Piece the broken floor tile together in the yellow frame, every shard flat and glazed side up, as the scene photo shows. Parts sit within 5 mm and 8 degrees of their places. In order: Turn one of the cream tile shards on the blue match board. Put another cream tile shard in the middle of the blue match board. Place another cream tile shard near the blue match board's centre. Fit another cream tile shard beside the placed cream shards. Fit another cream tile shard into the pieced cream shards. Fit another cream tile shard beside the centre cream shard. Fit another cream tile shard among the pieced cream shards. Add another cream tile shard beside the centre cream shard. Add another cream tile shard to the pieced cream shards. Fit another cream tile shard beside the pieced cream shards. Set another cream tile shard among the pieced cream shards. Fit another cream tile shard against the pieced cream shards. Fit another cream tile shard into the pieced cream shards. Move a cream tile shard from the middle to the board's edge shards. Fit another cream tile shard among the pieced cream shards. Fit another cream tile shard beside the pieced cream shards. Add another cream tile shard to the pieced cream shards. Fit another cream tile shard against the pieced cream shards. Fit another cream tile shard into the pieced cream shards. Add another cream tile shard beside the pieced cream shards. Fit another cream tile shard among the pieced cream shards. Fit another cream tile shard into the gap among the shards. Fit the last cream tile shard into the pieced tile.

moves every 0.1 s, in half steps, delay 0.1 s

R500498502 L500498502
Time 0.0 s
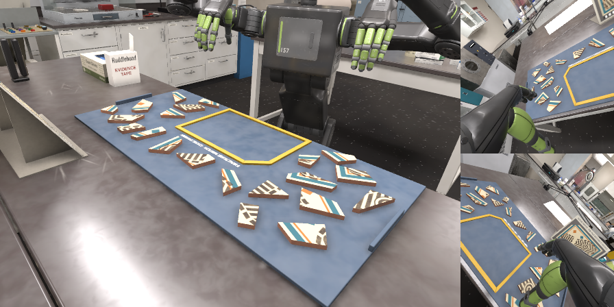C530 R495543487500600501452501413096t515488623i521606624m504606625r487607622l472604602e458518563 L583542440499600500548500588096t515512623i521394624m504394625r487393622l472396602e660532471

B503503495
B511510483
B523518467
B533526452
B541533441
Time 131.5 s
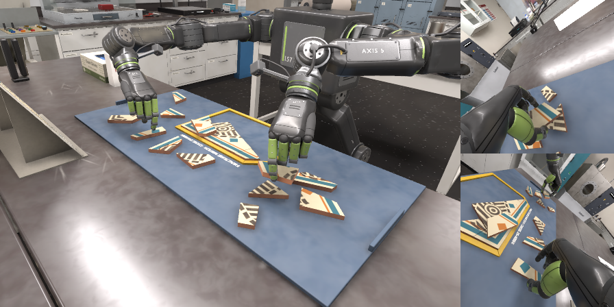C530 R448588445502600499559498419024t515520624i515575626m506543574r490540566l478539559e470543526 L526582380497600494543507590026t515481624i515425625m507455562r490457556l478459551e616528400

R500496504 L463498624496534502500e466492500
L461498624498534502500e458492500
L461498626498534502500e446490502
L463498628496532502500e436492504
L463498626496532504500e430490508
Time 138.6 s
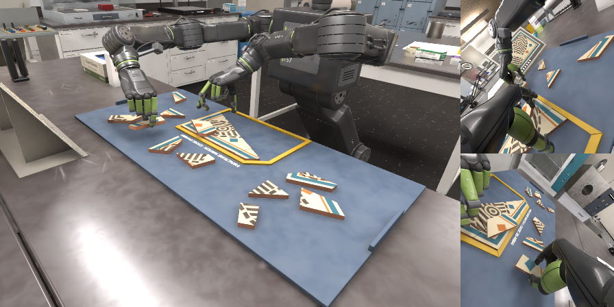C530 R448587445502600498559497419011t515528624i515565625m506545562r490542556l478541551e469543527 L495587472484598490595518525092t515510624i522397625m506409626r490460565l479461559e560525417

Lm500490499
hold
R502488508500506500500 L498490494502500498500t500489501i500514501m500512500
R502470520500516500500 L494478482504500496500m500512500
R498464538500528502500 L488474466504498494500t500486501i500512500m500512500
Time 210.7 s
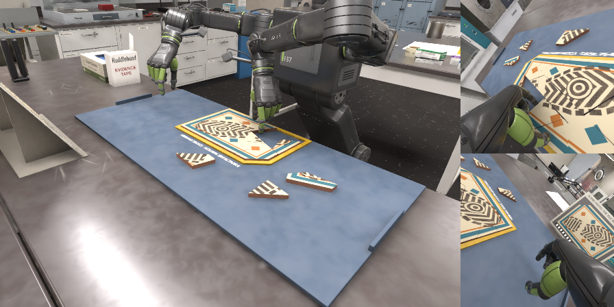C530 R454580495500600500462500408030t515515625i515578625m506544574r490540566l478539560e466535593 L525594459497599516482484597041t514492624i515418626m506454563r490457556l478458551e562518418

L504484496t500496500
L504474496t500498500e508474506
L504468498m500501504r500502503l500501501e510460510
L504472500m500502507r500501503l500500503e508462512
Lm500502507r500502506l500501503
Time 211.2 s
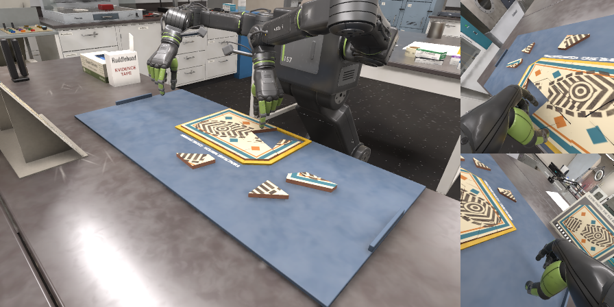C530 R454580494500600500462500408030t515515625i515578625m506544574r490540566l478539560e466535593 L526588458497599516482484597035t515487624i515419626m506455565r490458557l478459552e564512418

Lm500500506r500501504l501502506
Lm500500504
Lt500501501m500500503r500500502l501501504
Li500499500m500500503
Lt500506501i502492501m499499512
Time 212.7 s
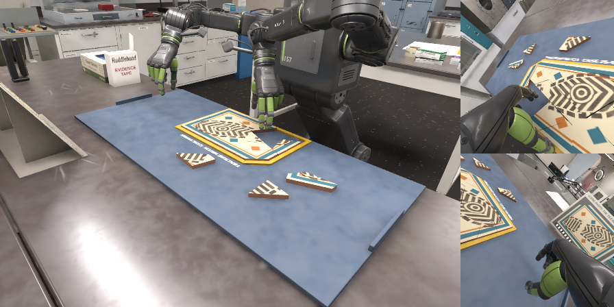C530 R454580494500600500462500408030t515515625i515578625m506544574r490540566l478539560e466535593 L526586457497599516481484597088t515506624i523403626m506402625r490460566l479461559e565510419

L502468454498484500500t500496500i500501500m500501500e534462498
L502474432496478498500t500490500i500505500m500506500r500500498l500500498e538476490
L503482414494474498500t499499500i500502500m500503500r500501500l500500501e538496480
L503490398494470498500l500500501e538506476
L503494390494466498500t500503500r500500501
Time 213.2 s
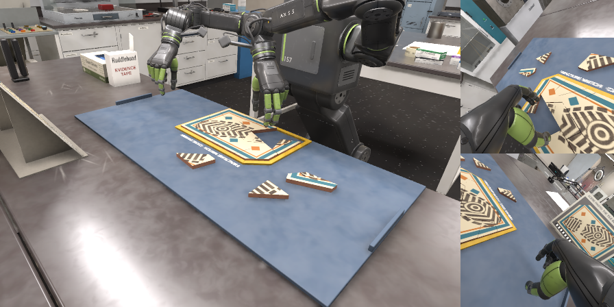C530 R454580494500600500462500408030t515515625i515578625m506544574r490540566l478539560e466535593 L525579439496599511462488592068t515494624i523411626m506411625r490460566l479461559e575504416

L503496390494464496500
L503496390492466496500
L503496390492466496500
L503498390494464496500
L501500394494466496500
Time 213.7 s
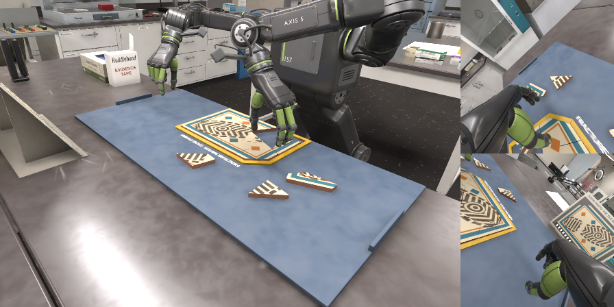C530 R454580494500600500462500408030t515515625i515578625m506544574r490540566l478539560e466535593 L526579408498600505434495575070t515496624i523410626m506411625r490460566l478461560e581508411

L501504398494468496500e480518500
L501512410496472496500e474522502
L501518426496478496500e470528502
L500528446496484498500
L498536468498490500500
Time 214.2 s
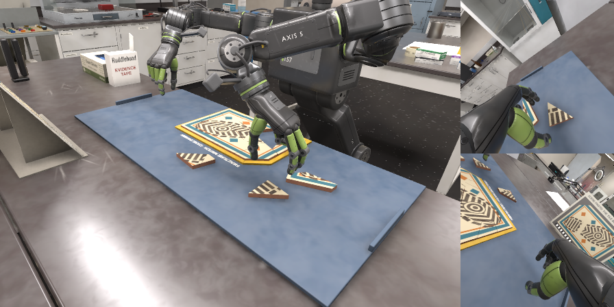C530 R454580494500600500462500408030t515515625i515578625m506544574r490540566l478539560e466535593 L526583382502600501416501554070t515496624i523410626m506411625r490460566l478461560e576514410

L500530484498494500500
L502514494498498500500
hold
L502498502
hold
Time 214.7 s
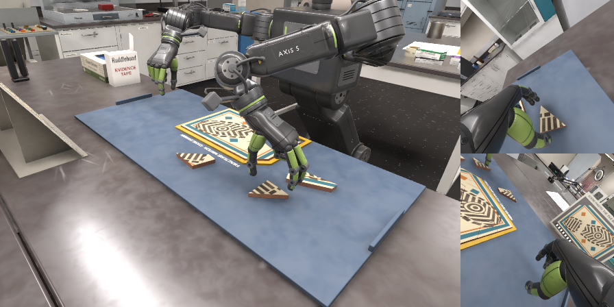C530 R454580494500600500462500408030t515515625i515578625m506544574r490540566l478539560e466535593 L526588379502600500414502551070t515496624i523410626m506411625r490460566l478461560e574519410

hold
L502508500
L504520500
L504526500500500502500
L504524500
L502518500
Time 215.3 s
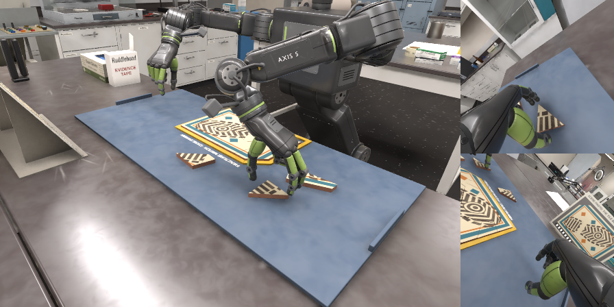C530 R454580494500600500462500408030t515515625i515578625m506544574r490540566l478539560e466535593 L526592379502600500414501551070t515496624i523410626m506411625r490460566l478461560e574521410

L502510500
L502504500
hold
hold
hold
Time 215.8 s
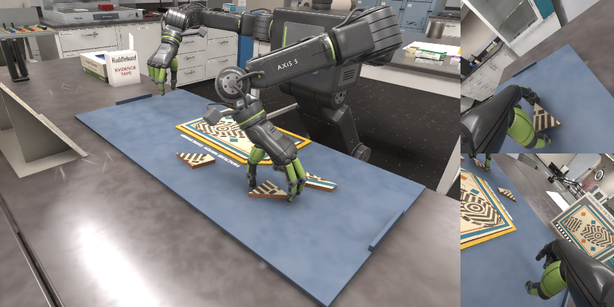C530 R454580494500600500462500408030t515515625i515578625m506544574r490540566l478539560e466535593 L526595379501600500414501551070t515496624i523410626m506411625r490460566l478461560e573523409

Lt500487500i500511500m500512500
hold
Lt500489500i500511500m500512500
Lt500502500i500505500m500505500
Li500505500m500506500
Li500505500
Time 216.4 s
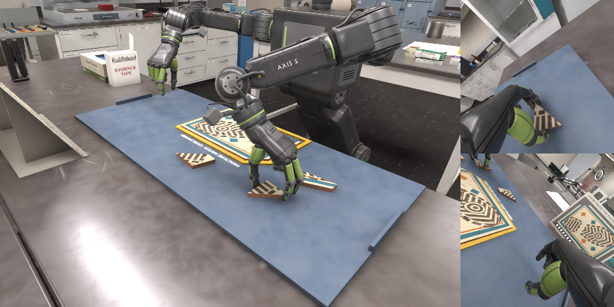C530 R454580494500600500462500408030t515515625i515578625m506544574r490540566l478539560e466535593 L526595379501600500414501551051t515488625i524421626m506422626r490460566l478461560e573523409

Lt500498500i500501500m501501500
Lt500492500i500502500m501502499r500500498l501500498
Lt500490499i499503499r500500497l501500497
Li499504499m500504498r500500497
Lt500491499i499505499m500505499r500500497l501500497
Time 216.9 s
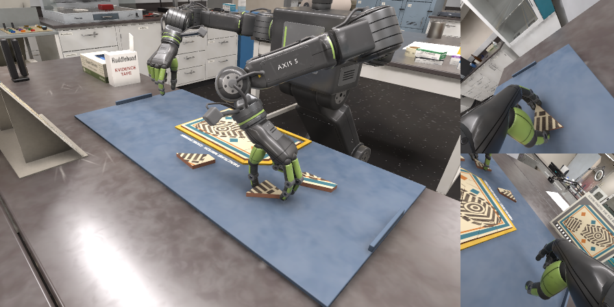C530 R454580494500600500462500408030t515515625i515578625m506544574r490540566l478539560e466535593 L526595379501600500414501551050t515489624i524423626m506424626r490460564l479461558e573523409

Lr500500497
L502490502r500500497l500500498
L502474502r500500497l500500498
L504460506500504500500
L506454516500510500500
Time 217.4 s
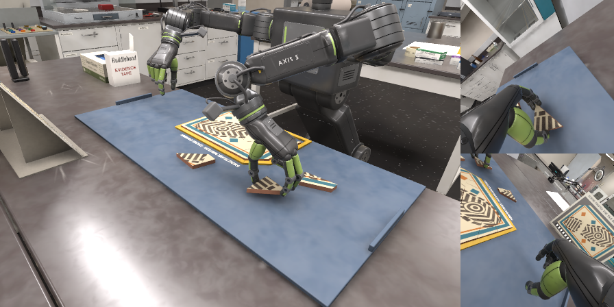C530 R454580494500600500462500408030t515515625i515578625m506544574r490540566l478539560e466535593 L526592379501600500414501552050t515489624i524423625m506425626r490460559l479461554e574521409

L508458534498518498500r500499499l500499499
L510466558496530496500
L511478578494542496500
L511490592494552496500r499499499l500499499
L513498600494556496500
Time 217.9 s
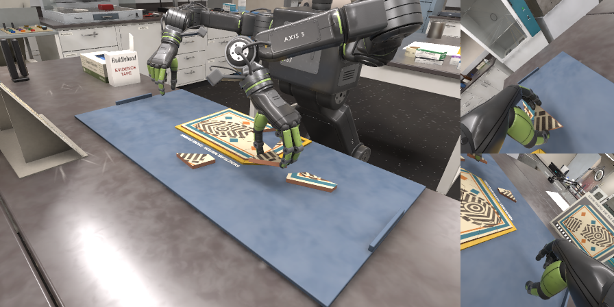C530 R454580494500600500462500408030t515515625i515578625m506544574r490540566l478539560e466535593 L527583394503600496432505574050t515489624i524423625m506425626r490459558l479460553e580513409

L513500604494556496500e504474510
L513500604494556498500e496474514
L513500602494556498500e488478516
L513504596494552498500e480484516
L511512582494546500500e472492516
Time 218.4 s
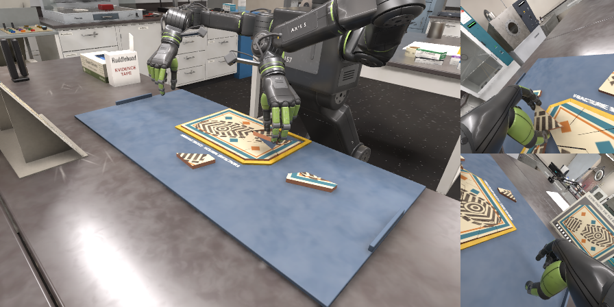C530 R454580494500600500462500408030t515515625i515578625m506544574r490540566l478539560e466535593 L530583422500599488480512597050t515489624i524423625m506425626r490459558l478459552e581506412

L510520564496536500500e470500514
L508528542498522500500
L506524522500512500500
hold
L504500500
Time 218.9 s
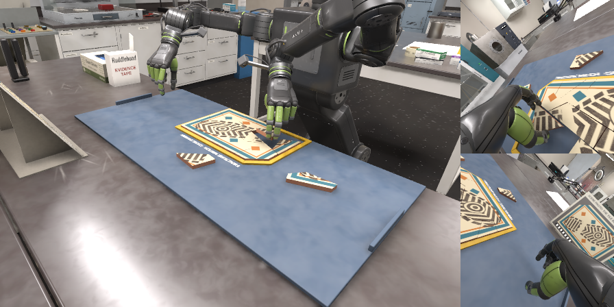C530 R454580494500600500462500408030t515515625i515578625m506544574r490540566l478539560e466535593 L532589435497599485505515599050t515489624i524423625m506425626r490459558l478459552e573507415

R504496500
hold
L502500498
L504506492502498502500
L504510492
L504514496500498500500
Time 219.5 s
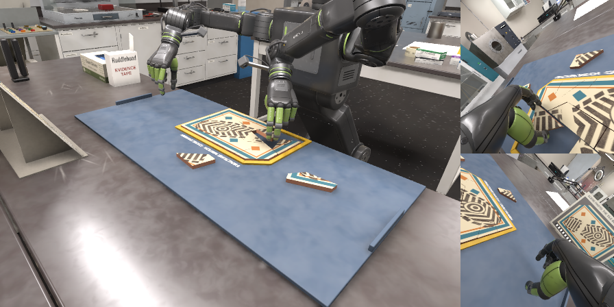C530 R454580494500600500462500408030t515515625i515578625m506544574r490540566l478539560e466535593 L532590434497599486504514599050t515489624i524423625m506425626r490459558l478459552e574507415

L504514500
L502510500
L502504498
L502502496
L502500494
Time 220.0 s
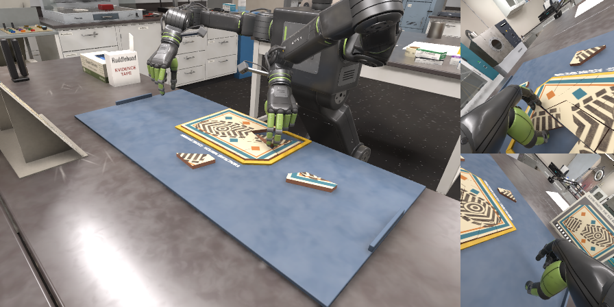C530 R454580494500600500462500408030t515515625i515578625m506544574r490540566l478539560e466535593 L532593434497599486503514599050t515489624i524423625m506425626r490459558l478459552e573510414

hold
hold
hold
Lt501492500i499503500m500503499r500499500l500500501
Lt500497500i500498500m500497500r500500502l500500502
Lt500501500i500493500m500491500r500501506l500501503
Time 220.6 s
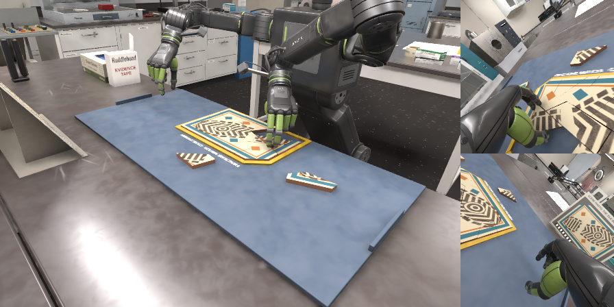C530 R454580494500600500462500408030t515515625i515578625m506544574r490540566l478539560e466535593 L532593433497599486503514599049t515489624i524423625m506425625r490459558l478459552e573510414

Lt500503500i500492500m500490500r500501505l501502506
Lt500504500i499493500m500492500
Li500497500m500497500r500500502l501501503
Lt500501500r500500502
Li500501500r500500502l500500501
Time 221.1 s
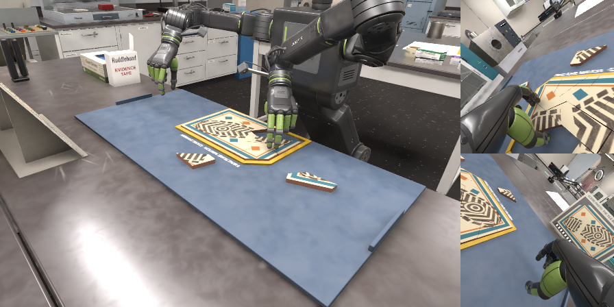C530 R454580494500600500462500408030t515515625i515578625m506544574r490540566l478539560e466535593 L532594433497599486503514599063t515492624i524414626m506414625r490460565l479461559e573510414

Lr500500502
hold
L502498498
L502498496
L502498494
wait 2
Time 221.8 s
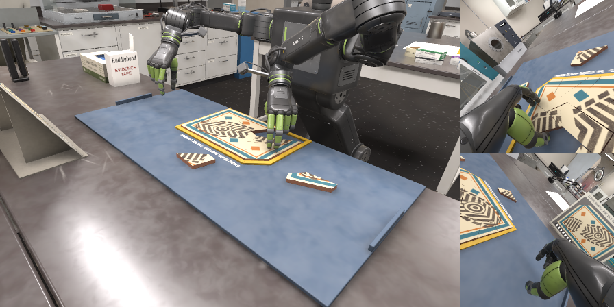C530 R454580494500600500462500408030t515515625i515578625m506544574r490540566l478539560e466535593 L532593432497599486503514599063t515492624i524415626m506414625r490460566l478461560e574510414

hold
L502494502
L504484504
L504474504
L502468502
L504474500
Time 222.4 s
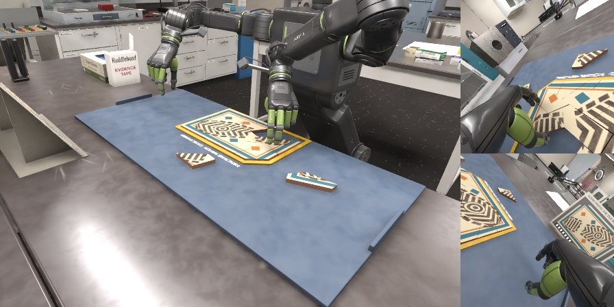C530 R454580494500600500462500408030t515515625i515578625m506544574r490540566l478539560e466535593 L532590433497599486503514599063t515492624i524415626m506414625r490460566l478461560e575508414

hold
hold
hold
L502498500i499499500m500501500
Lt500505501i498494501m499513496
Lt500512500i495487500m499533479
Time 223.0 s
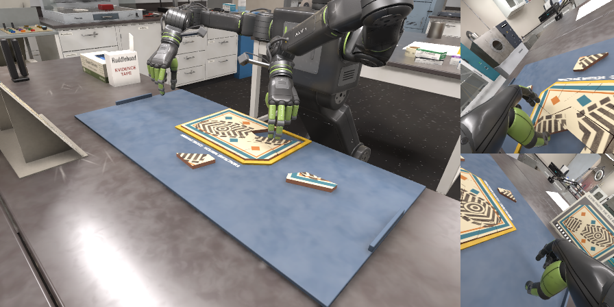C530 R454580494500600500462500408030t515515625i515578625m506544574r490540566l478539560e466535593 L532587432497599486503514599063t515492624i523414626m506415625r490460566l478461560e577506414

Lt500517499i494484499m500537461
Lt500515498i494487497m501524458
Lm501509473
hold
Lm500501496
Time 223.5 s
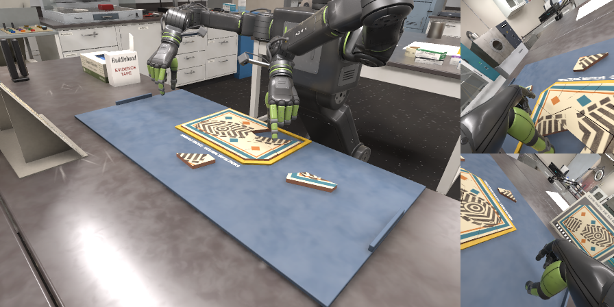C530 R454580494500600500462500408030t515515625i515578625m506544574r490540566l478539560e466535593 L532587433497599486503514599072t515512623i515395624m506456577r490460566l478461560e577506414

hold
Lm500500499
L500494498t501493502i500512502
L490482494502508500500t501488502
L474470486502518500500t500492501i500509501e526480498
L450472474504534498500t500496500i500504500e534486492
